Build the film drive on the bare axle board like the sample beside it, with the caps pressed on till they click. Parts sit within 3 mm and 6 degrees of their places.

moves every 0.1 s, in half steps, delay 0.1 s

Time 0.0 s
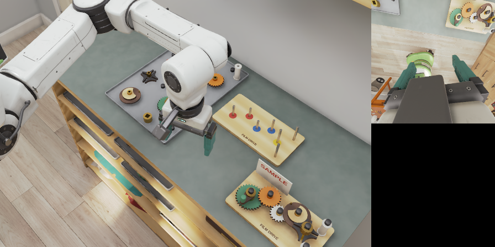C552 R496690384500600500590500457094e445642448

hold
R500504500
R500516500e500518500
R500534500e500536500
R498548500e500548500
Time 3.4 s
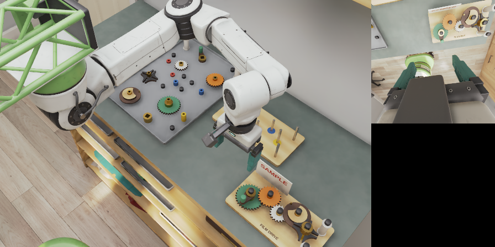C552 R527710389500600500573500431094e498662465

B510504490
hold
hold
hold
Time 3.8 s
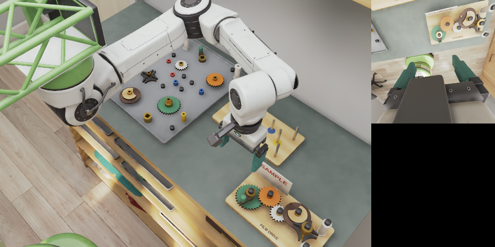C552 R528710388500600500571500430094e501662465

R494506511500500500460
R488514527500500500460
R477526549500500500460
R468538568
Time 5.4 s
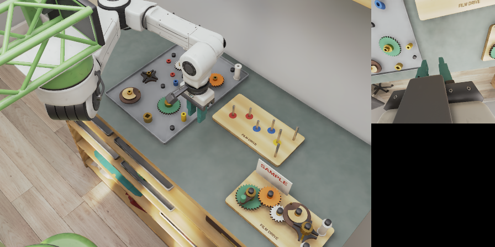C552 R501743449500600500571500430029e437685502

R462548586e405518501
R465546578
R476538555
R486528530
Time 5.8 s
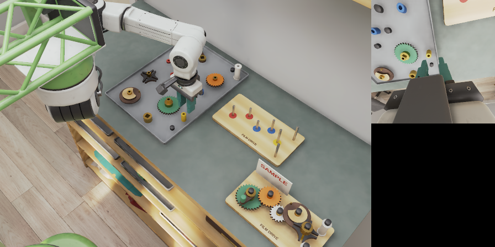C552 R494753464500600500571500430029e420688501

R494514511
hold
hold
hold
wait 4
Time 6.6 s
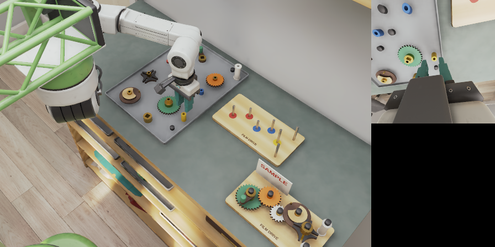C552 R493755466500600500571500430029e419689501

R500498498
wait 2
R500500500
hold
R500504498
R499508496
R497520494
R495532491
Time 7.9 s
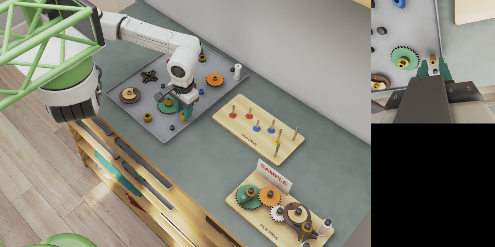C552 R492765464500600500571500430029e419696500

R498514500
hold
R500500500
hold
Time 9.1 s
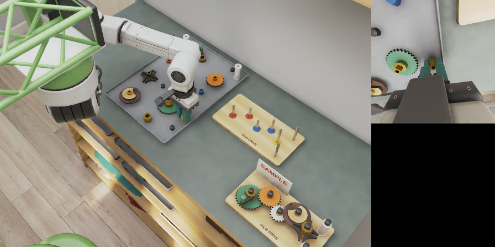C552 R492768464500600500571500430016e419697500

R502492498
R506478497
R523462491
R551450483
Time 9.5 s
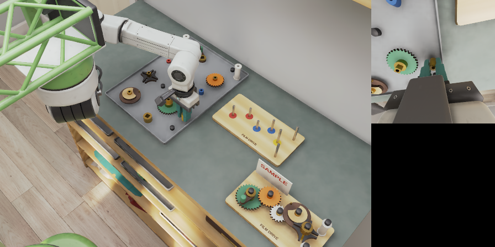C552 R493765464500600500571500430016e421695500

R577450472e592478505
R594458467e607480501
R602468466e616484490
R604472464
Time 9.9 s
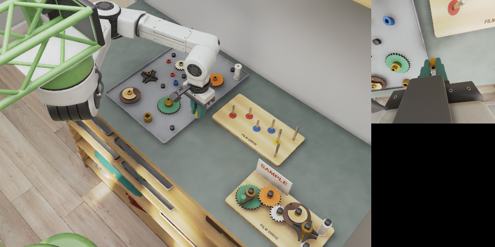C552 R510755458500600500571500430016e442691500

R604472464
R604472464
R604472464e604480464
R604472464
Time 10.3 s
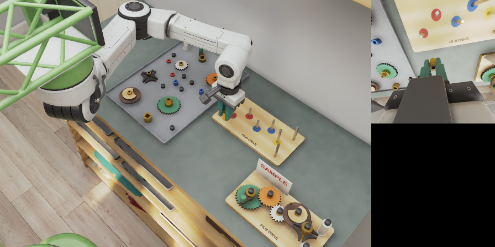C552 R532750451499600500571500430016e465689494

R606472464
R604472464
R602474466e585482443
R597474467e579478440
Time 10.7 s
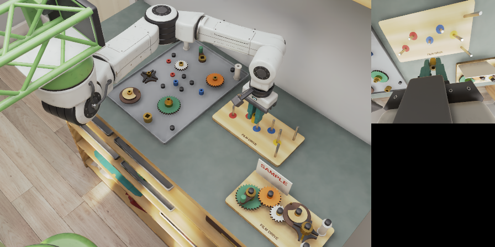C552 R556743442499600500571500430016e485685483

R581484473e562482448
R553498481
R527504494
R510504497
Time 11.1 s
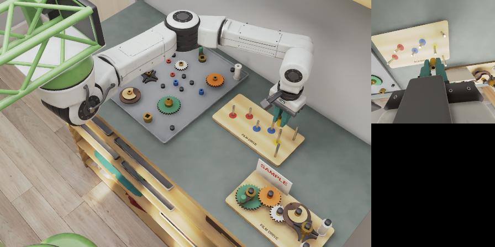C552 R568742438500600500571500430016e494683474

R502500500
hold
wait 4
R500502500
R500506500
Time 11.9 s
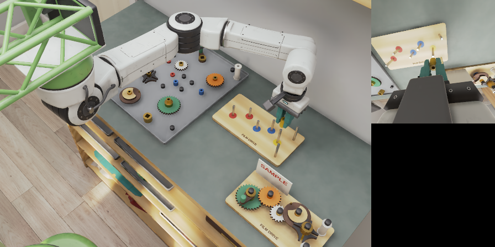C552 R569742438500600500571500430016e495683474

R500510500
R500512500
R500512500
R500512500
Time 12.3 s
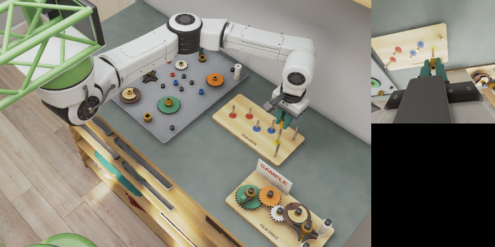C552 R569744438500600500571500430016e495685474

R500510500
R500510500
R498510500
R498512500
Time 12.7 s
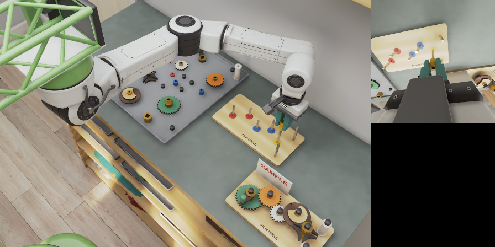C552 R569747438500600500571500430016e494686474

R500512500
R500512500
R500512500
R500512500
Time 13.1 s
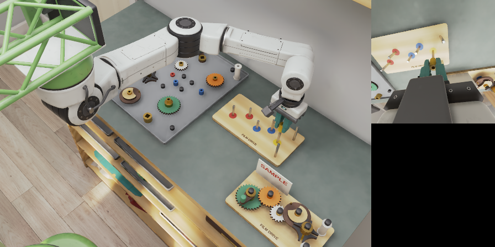C552 R569749438500600500571500430016e494688474

R500510500
R500510500
R500510500
R500512500
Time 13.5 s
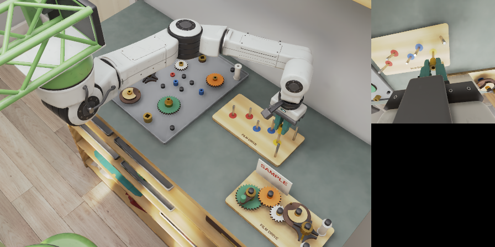C552 R569752438500600500571500430016e494689473

R500512500
R500512500
R500512500
R498512500
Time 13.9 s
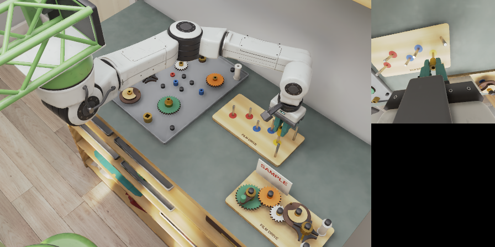C552 R569754438500600500571500430016e494691473

R498510500
R500510500
R500510500
R500512500
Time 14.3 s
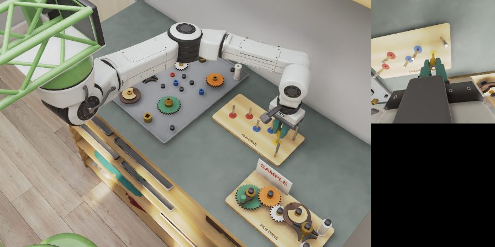C552 R569757438500600500571500430016e494692473

R500510500e502502498
R500512500e504496499
R500510500e500500500
R500510500
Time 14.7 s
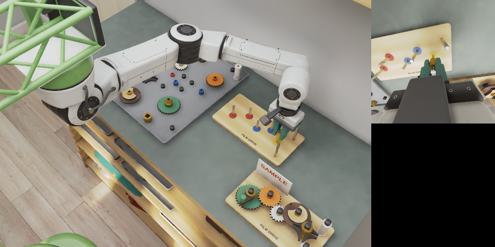C552 R569759438500600500571500430016e494692473

R500510500
R500512500
R500512500
R500512500
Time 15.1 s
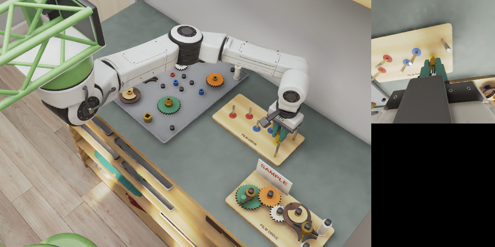C552 R569762438500600500571500430016e494694472

R500512500
R500512500
R500510500
R500510500
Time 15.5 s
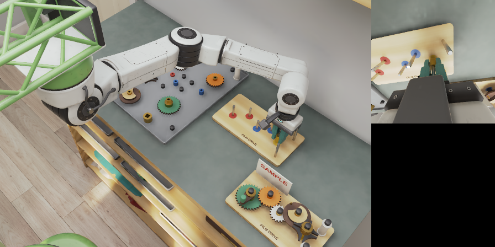C552 R569764438500600500571500430016e494695472

R500508500
R498506500
hold
hold
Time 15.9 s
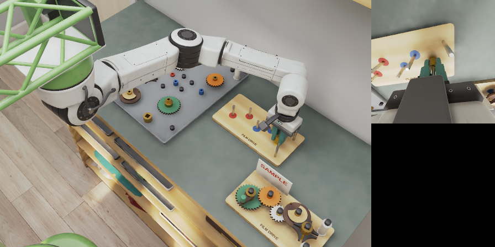C552 R569765438500600500571500430016e494696472

R500500500
hold
hold
hold
R500500500500500500513
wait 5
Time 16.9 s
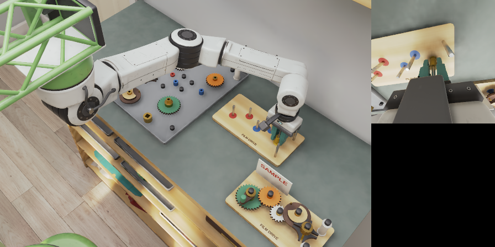C552 R569765438500600500571500430029e494696472

R500496500
R500484500
R500466500
R500438500
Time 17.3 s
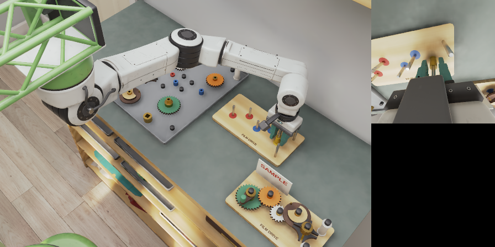C552 R569763438500600500571500430029e494695472

R498416502
R487412508e491454519
R473426522e475458531
R451452546e455472546
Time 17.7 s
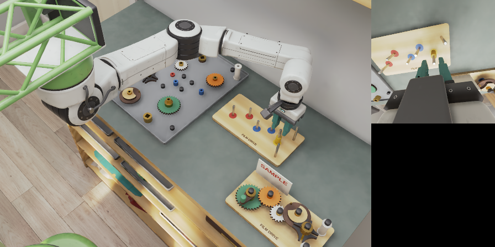C552 R566746441500600500571500430029e492686476

R433478563e431492559
R421498574e416502563
R419510574e411510558
R419518574e412512550
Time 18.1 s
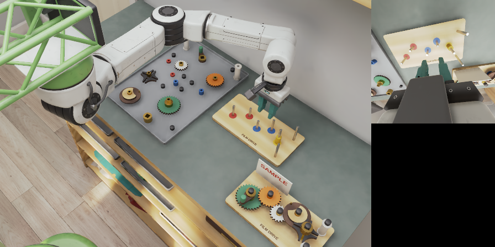C552 R553744453501600500571500430029e476686489

R419520574e409508546
R419520576
R421520576
R421520576
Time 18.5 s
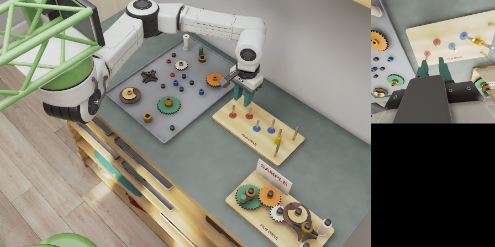C552 R534748470500600500571500430029e456688497

R419520574e404506523
R419520574e407502517
R421522574e410504512
R426532568e419516505
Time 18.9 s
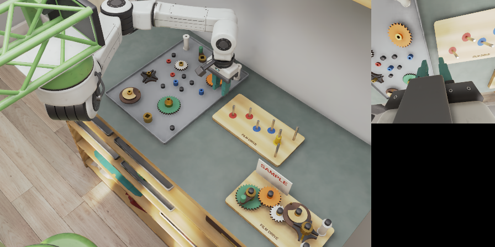C552 R520752484500600500571500430029e437690501

R437538558e431518501
R461538535e458516498
R482530516
R495516505
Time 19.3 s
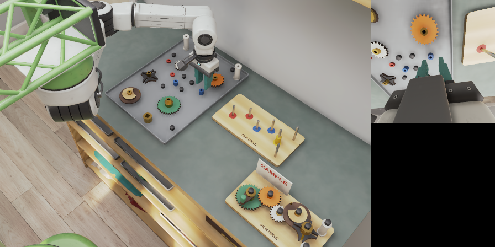C552 R509760494500600500571500430029e427693501

R498506502
hold
hold
hold
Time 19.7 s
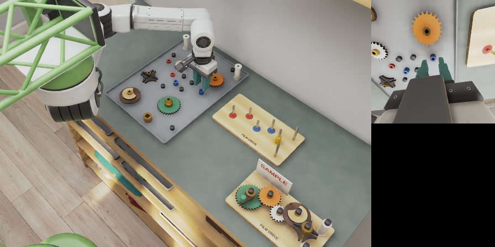C552 R508761494500600500571500430029e426694501

R500506500
R498516500
R498530500
R498540498
R500536498
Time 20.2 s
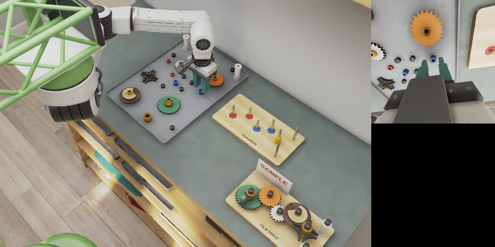C552 R508766494500600500571500430029e426697500

R500524500
R500510500
hold
hold
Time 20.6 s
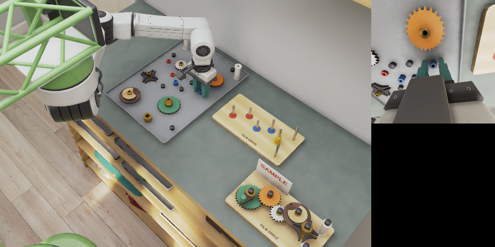C552 R508770494500600500571500430029e427699499

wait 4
R498500500
hold
hold
hold
R500498500500500500471
hold
hold
R500500500
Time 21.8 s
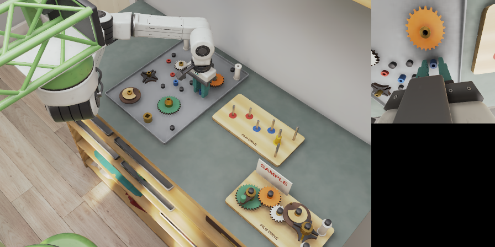C552 R508770494500600500571500430019e426699500

hold
hold
R500492500
R502480498
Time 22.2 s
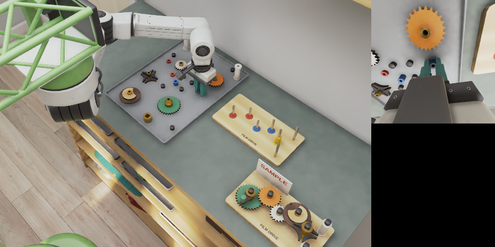C552 R508770494500600500571500430016e426699500

R511460491
R523444481e523466507
R541440467e546464506
R559444454e562472503
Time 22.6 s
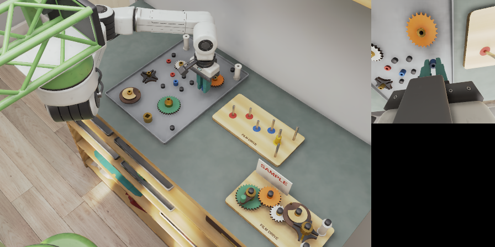C552 R512760491500600500571500430016e431693501

R573456441e579480497
R582466437e590484490
R586476435e597488483
R586482433
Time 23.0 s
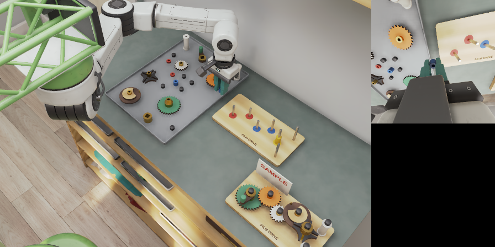C552 R529752478500600500571500430016e449690499

R586486433
R586488433
R586488433e592492460
R586486433e593486454
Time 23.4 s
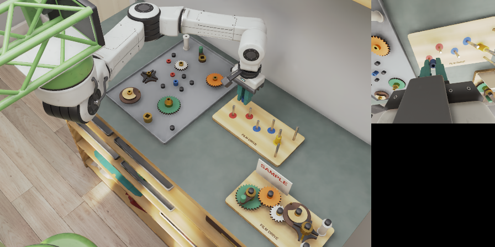C552 R549749463499600500571500430016e469689492

R586488435e588488450
R581494439e580494447
R563504452
R539514469
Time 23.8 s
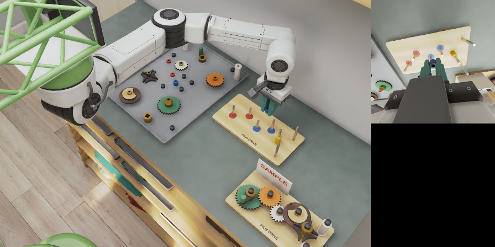C552 R563748452500600500571500430016e486687481

R518516486
hold
hold
hold
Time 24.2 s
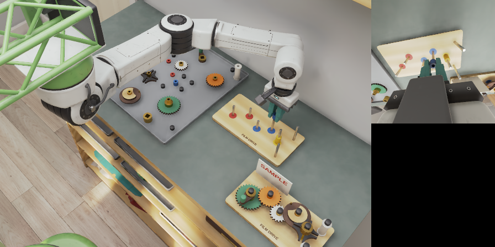C552 R566750450500600500571500430016e488689479

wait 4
R500502500
R498506500
R498510498
R498512498
R500512500
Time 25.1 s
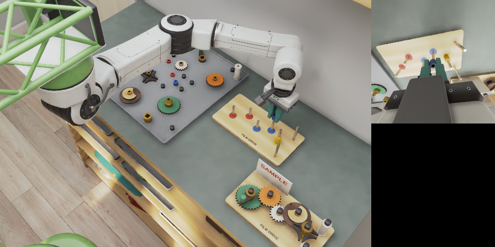C552 R565752450500600500571500430016e488690479

R500512500
R500512500
R498512500
R498510500
